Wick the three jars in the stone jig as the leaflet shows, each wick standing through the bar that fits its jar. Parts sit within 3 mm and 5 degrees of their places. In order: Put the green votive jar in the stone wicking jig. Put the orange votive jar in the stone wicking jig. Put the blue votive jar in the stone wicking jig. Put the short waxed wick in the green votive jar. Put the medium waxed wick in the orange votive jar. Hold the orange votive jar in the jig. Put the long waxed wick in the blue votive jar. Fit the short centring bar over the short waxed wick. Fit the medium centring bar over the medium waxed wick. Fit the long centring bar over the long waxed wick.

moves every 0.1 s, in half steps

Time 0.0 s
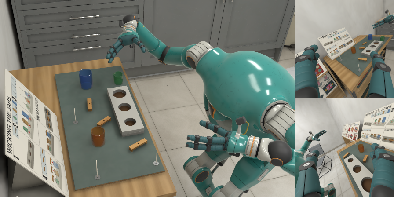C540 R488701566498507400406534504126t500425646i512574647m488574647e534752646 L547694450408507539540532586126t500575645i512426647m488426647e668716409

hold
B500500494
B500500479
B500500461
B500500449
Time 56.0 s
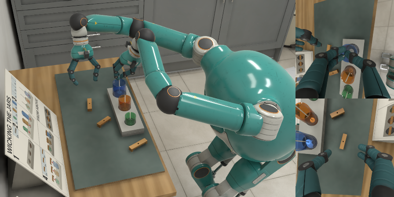C540 R446727557510593464410493457067t500457646i512542646m488542647e496701619 L482728565458589518589536527000t500507645i512495646m488494646e527692483

Rm500501500 L500520500m500501500
L500510500
hold
hold
Lm500502499
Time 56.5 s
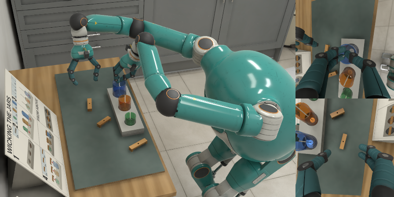C540 R446727557510593464410493457069t500456646i512543647m488543647e496701619 L482731565458589518589536527000t500507645i512495646m488494647e527694483

hold
hold
L500504500m500501500
L500508500t500499500m500499500
Lt500502500i500498500m500498500
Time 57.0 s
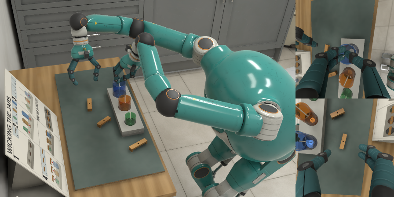C540 R446727557510593464410493457069t500456646i512543647m488543647e496701619 L482732565458589518589536527000t500507645i512495646m488494647e527694483

Lt500503500i500497500m500497500
Lt500505500i500495500m500496500
Lt500506500i500493500m500493500
Lt500505500
L500496500i500495501
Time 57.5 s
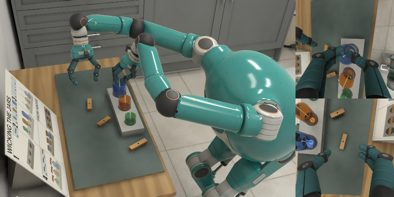C540 R446727557510593464410493457069t500456646i512543647m488543647e496701619 L482732565458589518589536527008t500513645i512489646m488487647e527694483

L501474501
R503502497 L504450498
R512506481500492500500 L521434486
R524514462500484500500 L541432470
R537522439500476500500 L560442455
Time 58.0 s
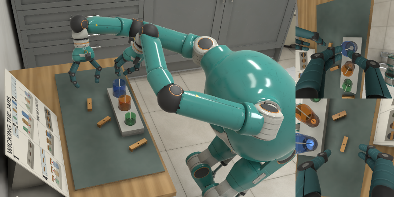C540 R448729553512593465413493452069t500456646i512543647m488543647e495702617 L487719562458589518589537527012t500515645i512486647m488486647e528687480

R546528426500472500500 L573458447
R550530421501468499500 L578468444
R550530421500468497500 L579472443500500497500
R547528421499468499500 L579472440
R546530426500470500500e489512452 L579472440e520470442
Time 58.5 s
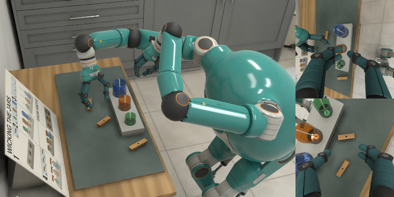C540 R462737532522593470430493429069t500456646i512543647m488543647e491707606 L507710546458589518589536527012t500515645i512486647m488485647e530682464

R537532442500476500500 L579472443e528458439
R525532461500482500500 L581472444e530460446
R513528480500488500500 L581472444e530468449
R505520491500492500500 L581472441e543456444
R501512499 L581472441e547456443
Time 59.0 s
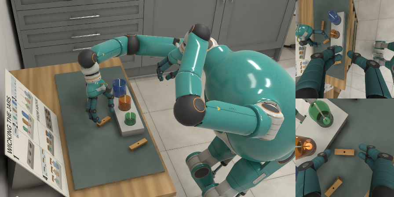C540 R468744523526593474442494419069t500456646i512543647m488543647e490710599 L528702530458589518589536527012t500515645i512486647m488485647e539671449

L581470444e543466450
L581472444e542474451
L577476446
L564486453
L549500464
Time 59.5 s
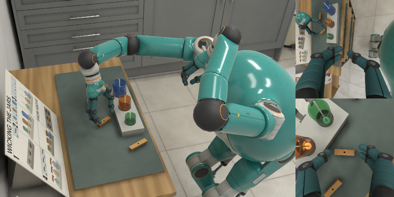C540 R468745523526593474442493419069t500456646i512543647m488543647e490710599 L548696515458589518589537527012t500515645i512486647m488485647e551664436

L529510480
L512514492
L503510497
L501504499500502500500
hold
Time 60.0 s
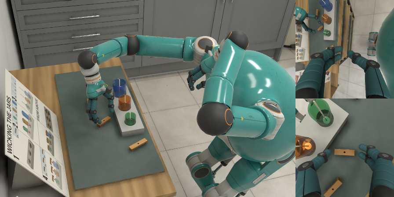C540 R468745523527593474442494419069t500456646i512543647m488543647e490710599 L552698512459589518589536526012t500515645i512486647m488485647e552665433

hold
R499510499 L499500501
R497522500
R497528500
R499526501497500500500
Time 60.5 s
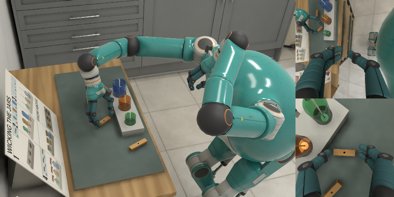C540 R467748523527593474442494419069t500456646i512543647m488543647e490712599 L552698512459589518589536526012t500515645i512486647m488485647e552665434

R500514500
hold
hold
R500506500t500504500i500496500m500496500
R500510500t500505500i500495500m500495500
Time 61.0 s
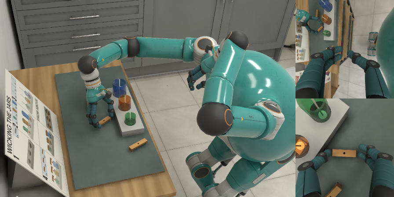C540 R467751523526592473442493419066t500458646i512541647m488541647e490714600 L552698512459589518589536526012t500515645i512486647m488485647e552665434

Ri500495500m500495500
Rt500505500i500495500m500495500
Rt500505500i500495500m500495500
Rt500502500i500498500m500498500
Rt500505499i500497500m500496500
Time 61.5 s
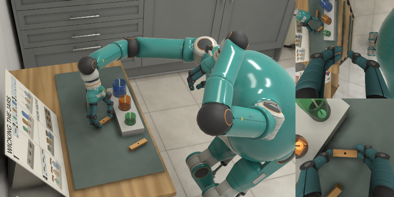C540 R467752523527592473442493419057t500462646i512535647m488538647e490714600 L552698513459589518589536526012t500515645i512486647m488485647e552665434

R500498500500502500500t500508498i500496499m500493499
R500488500500508500500i500495499
R501476501500514500500t500509498i500494499m500490498
R501470501500524500500m500488499
R503470500500534500500t500508499
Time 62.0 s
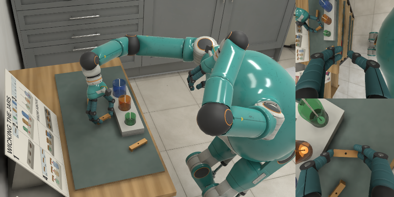C540 R468747523523593469431493428052t500465645i512529646m488538647e490712602 L552698513459589518589536526012t500515645i512486647m488485647e552665434

R503472500500538500500m500489499
R504472501500536500500t500507499m500490499
R507474501500536500500t500506500i500501501m500491499
R508474500500536500500t500505500
R508474500500536500500i500502500m500492499
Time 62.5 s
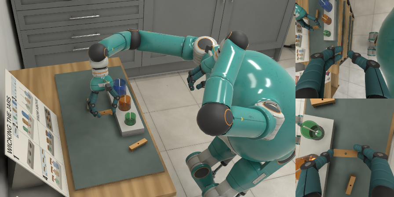C540 R469739523511593464411493455052t500464646i512530646m488538647e492709608 L552698513459589518589536526012t500515645i512486647m488485647e552665434

R510474498500538500500t500504499
R513474498500538500500
R515476498499536501500i500501500
R517478499499536501500t500506499i500499500m500491499e505478513
R520478499500536500500t500508499m500489499e505478513
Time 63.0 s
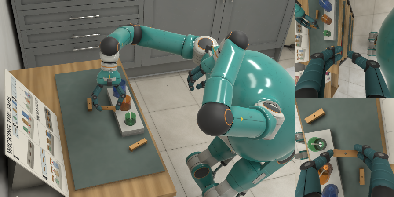C540 R473733523497593462401492488053t500464645i512530646m488538647e493704612 L552698513459589518589536526012t500515645i512486647m488485647e552665434

R521480498499538499500i500498500e503482506
R524484497499538499500e503484506
R524486497500536500500t500507499m500491499
R527490497500536500500t500506499i500501500
R528490496500536500500t500505499m500492499
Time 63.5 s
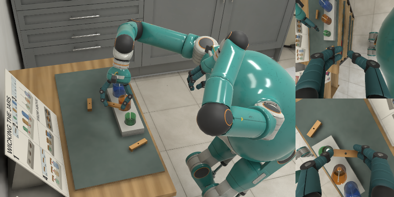C540 R479729522485592465403493523052t500465645i512529646m488538647e493699613 L552698512459589518589536526012t500515645i512486647m488485647e552665434

R528494496500536500500
R528496496500538500500t500504499i500501500
R527496497500538500500t500505499m500491498
R527496497500538500500t500506499m500490498
R528496496500536500500t500507499i500499500m500490499
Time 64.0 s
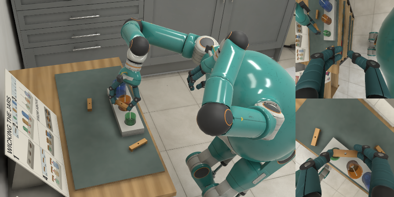C540 R486728521474593473417493555053t500464645i512530646m488538646e493696609 L552698513459589518589536526012t500515645i512486647m488485647e552665434

R529496494500536500500t500508499
R528498496500536500500m500490499
R528500496500536500500i500499500
R528502496499538499500t500507499m500491499e498480466
R528504496499538499500t500506499e499480469
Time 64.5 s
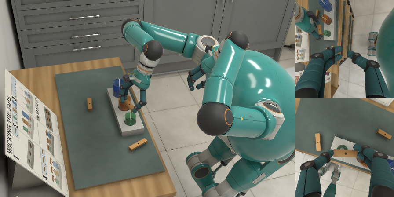C540 R494728520466593483440493580052t500464645i512529646m488538647e492692600 L552698513459589518589536526012t500515645i512486647m488485647e552665434

R524510497500536500500i500501500e500478470
R518514498500530500500t500505499m500492499e504472474
R510512498500524500500
R504510498500516500500
R501506499500510500500m500490499
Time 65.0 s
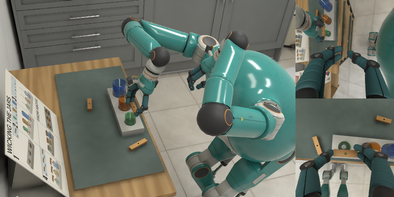C540 R497731520463593491459493591053t500464645i512530646m488538647e492687594 L552698513459589518589536526012t500515645i512486647m488485647e552665434

R500504500500506500500t500507499
Ri500499500
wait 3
R499502499
R496502499t500506499i500501500m500492499
R493504496
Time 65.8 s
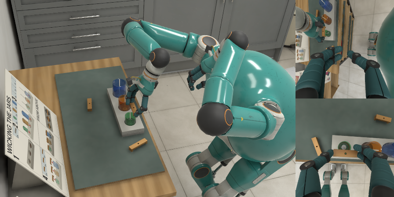C540 R497732520463593492461493592052t500464645i512529646m488538647e492688594 L552698513459589518589536526012t500515645i512486647m488485647e552665434

R493504496
R493506496t500506500m500491499
R493506496m500490499
R493504496
R493504496
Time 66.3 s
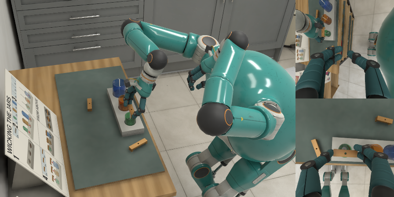C540 R495733519463593492461493592053t500464646i512530646m488538647e492689593 L552698513459589518589536526012t500515645i512486647m488485647e552665434

R494506497t500506499m500492499
R496508499
R499508501
R500508500t500505499
R500510500
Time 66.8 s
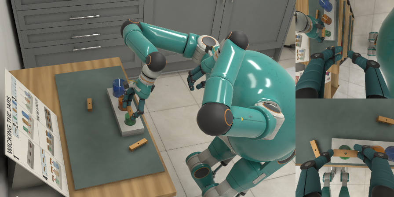C540 R494735519463593492461493592053t500464646i512530646m488538647e491690593 L552698513459589518589536526012t500515645i512486647m488485647e552665434

R500510500
R500508500
R500508500
R501508501
R501508501
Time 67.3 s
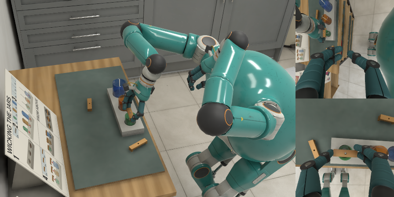C540 R494737519463593492461493592053t500464646i512530646m488538647e491691593 L552698513459589518589536526012t500515645i512486647m488485647e552665434

R500508500
R500508500
hold
R500502500
hold
hold
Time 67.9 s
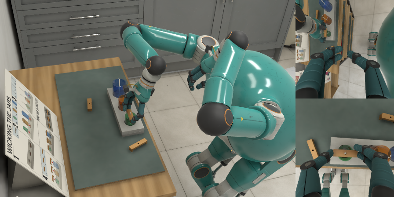C540 R494739519463593492461493592053t500464646i512530646m488538647e491692593 L552698513459589518589536526012t500515645i512486647m488485647e552665434

hold
R500502500t500503500m500495500
Rt500499500m500499500
R500502500t500498500i500502500m500502500
Rt500497500i500503500m500503500
Rt500496500i500505500m500504500
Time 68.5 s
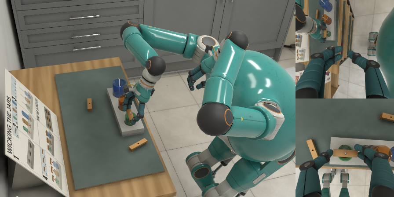C540 R494739519463593492461493592057t500462646i512532646m488540647e491692593 L552698513459589518589536526012t500515645i512486647m488485647e552665434

R500498500t500493500i500512500m500508500
R500478500t500489500i500516501m500510500
R494456503m500506500
R478452515499502501500
R456464530500504503500t500498500
